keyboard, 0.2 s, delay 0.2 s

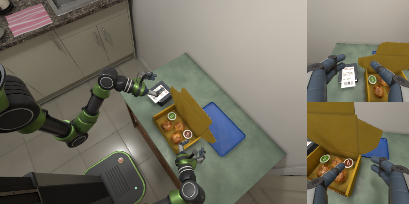R 203 805 138, 50 57 65, 81 -3 -59, 61, tips 0 -39 146, 12 38 147, -12 38 147. L 24 664 412, 74 48 48, 53 3 -85, 59, tips 0 39 145, 12 -38 147, -12 -38 147. Base. Camera 1830, 1 90 43, 100 -1 0

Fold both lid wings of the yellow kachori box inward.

R> d23 r4 s1 i2 q5 l3 x1 L> d43 r16 s15 i3 e1 l4
